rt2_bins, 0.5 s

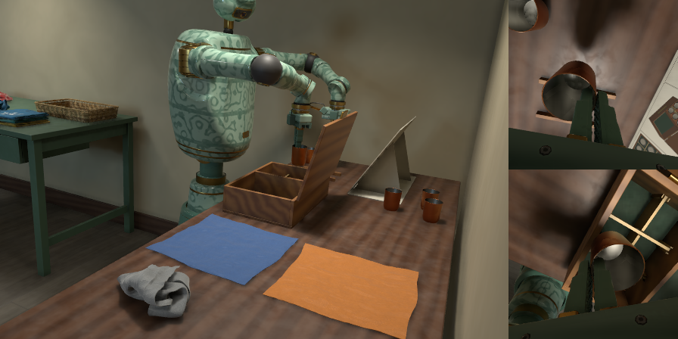R 382 -53 169, 0 0 -100, 64 -77 1, 5. L 433 293 154, 0 0 -100, 100 -3 0, 5. Base. Camera 846 -1551 516, -37 89 -28, 91 40 7

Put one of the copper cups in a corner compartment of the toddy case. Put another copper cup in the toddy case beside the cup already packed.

0 108 102 127 128 128 66 244 118 96 133 128 128 128 244 128 128 128
